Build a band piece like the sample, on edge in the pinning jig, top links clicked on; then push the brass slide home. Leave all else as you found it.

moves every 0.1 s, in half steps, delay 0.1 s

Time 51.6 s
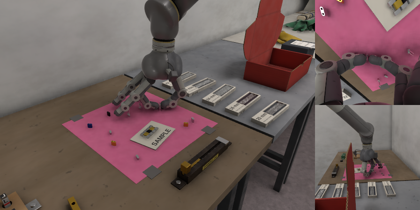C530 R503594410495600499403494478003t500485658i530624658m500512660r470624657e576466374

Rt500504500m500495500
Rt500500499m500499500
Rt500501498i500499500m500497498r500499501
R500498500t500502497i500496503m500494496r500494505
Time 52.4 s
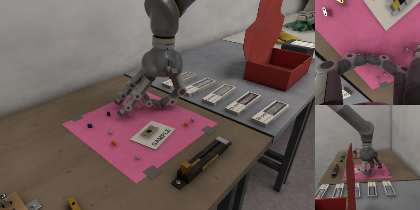C530 R503592410495600499403494478000t500487657i530612667m500509660r470616664e577465374

R500462500i500499501r500492505
R500468500r500492505
R500482500r500492505
R500494500i500502499r500492505
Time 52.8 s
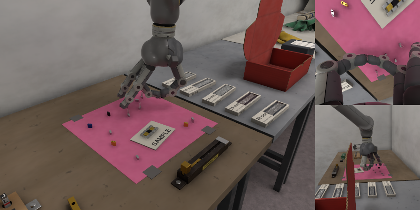C530 R503585410494600499403494478000t500487657i530607671m500509660r470607670e579461372

Rr500492504
hold
Rr500495502
R504498495500502500500
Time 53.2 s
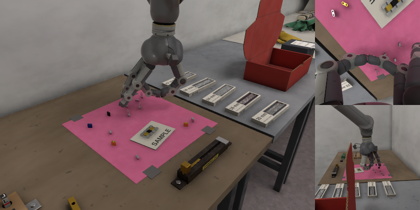C530 R503584410495600499403494478000t500487657i530608670m500509660r470598675e580461372

R510494487500508500500
R523492467500520500500
R538492446500532500500
R554496425500544500500
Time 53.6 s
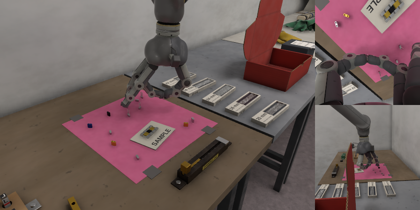C530 R506583405494600499401494489000t500487657i530608670m500509660r470596676e581458369

R561498413500552500500
R565500408500556500500
R566504407498558499500
R566508407500556497500
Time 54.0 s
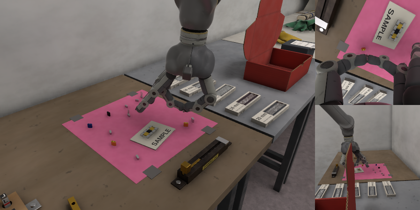C530 R520583385494600502405493529000t500487657i530608670m500509660r470596676e588447355

R563510410500554497500
R556510422498548499500
R546510439498538499500
R527510463498524499500
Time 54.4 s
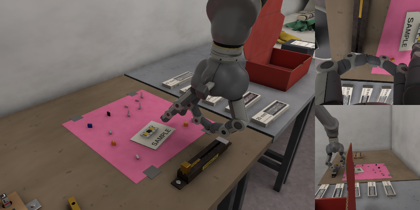C530 R533585367495600504423494563000t500487657i530608670m500509660r470596676e595441343

R510510480500512500500
R505512494
R501512498
R500508500
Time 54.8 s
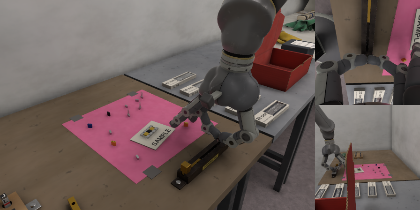C530 R536588363495600504429494570000t500487657i530608670m500509660r470596676e596440340

hold
hold
hold
R499504502
R499508502
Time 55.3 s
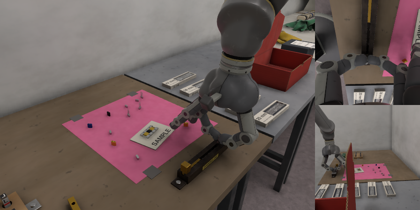C530 R536589363495600504428494570000t500487657i530608670m500509660r470596676e595441340

R500508500
R500506500
R502504501
R503502502
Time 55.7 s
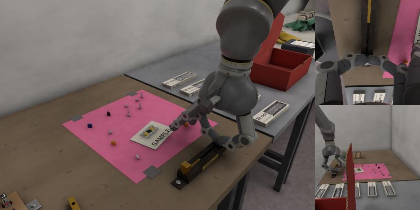C530 R536590363496600504428494570000t500487657i530608670m500509660r470596676e594441340

R503500502
R503500502
hold
hold
Rt500502499m500496498
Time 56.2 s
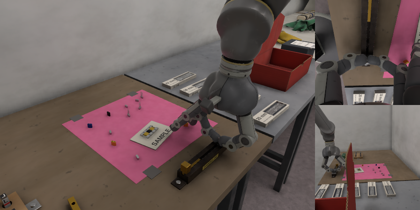C530 R536590363495600504428494570000t500487657i530608670m500509660r470596676e594441341

Rt500500499m500499500
Rt500498500m500502500
Rt500497500m500503500
Rt500496500m500504500
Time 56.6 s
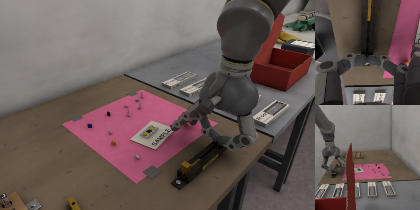C530 R537590364496600504428494570000t500486657i530608670m500510660r470596676e594441341

Rt500494501i500505497m500506500r500508496
Rt500493501i500509493r500516491
Rt500494501i500511491m500504500r500517490
Rt500495501r500516489
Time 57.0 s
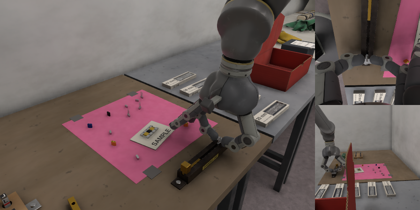C530 R537590364495600504428494570011t500481657i530612667m500516660r470606670e594441341

Rt500496501i500507494r500512491
Rr500509493
Ri500505496r500506495
Rr500504497
